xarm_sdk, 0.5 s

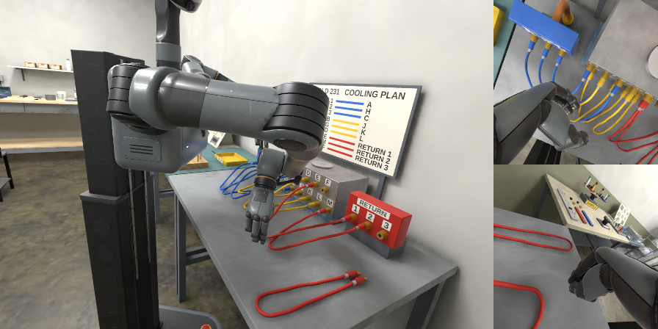R 344 -71 885, 0 -1 -100, -17 -99 1, 0, tips 16 41 123, 24 52 125, 6 51 124, -13 41 61. L 319 363 1053, 18 -85 -49, 9 -49 87, 47, tips 17 -15 123, 26 -79 125, 6 -79 125, -13 -40 67. Base. Camera 346 -657 1279, -10 95 -30, 99 13 8
right.set_servo_cartesian([343.5, -71.3, 885.1, 179.6, 0.2, -9.9])
right.set_gripper_position(0)
right.move_thumb(16.1, 41.4, 122.7)
right.move_index(23.9, 52.2, 124.8)
right.move_middle(5.6, 50.7, 124.5)
right.move_ring(-13.3, 41.3, 61.1)
left.set_servo_cartesian([318.6, 363.5, 1053.1, 119.6, -0.5, 11.7])
left.set_gripper_position(418)
left.move_thumb(16.8, -15.0, 123.3)
left.move_index(26.4, -78.7, 124.5)
left.move_middle(5.6, -78.8, 124.6)
left.move_ring(-13.1, -40.2, 66.8)
base.move(0.0, 0.0, 0.0)

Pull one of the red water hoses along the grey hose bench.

right.set_servo_cartesian([367.7, -77.2, 884.5, 179.6, 0.0, -9.8])
right.set_gripper_position(2)
right.move_thumb(16.1, 43.0, 122.3)
right.move_index(23.9, 50.5, 123.9)
right.move_middle(5.6, 49.9, 124.3)
right.move_ring(-13.5, 41.2, 60.6)
left.set_servo_cartesian([318.6, 363.4, 1053.2, 119.7, -0.4, 11.7])
left.move_thumb(16.9, -14.1, 123.3)
left.move_index(26.1, -78.8, 124.5)
left.move_ring(-13.4, -40.7, 66.7)
base.move(0.2, 0.0, 0.0)
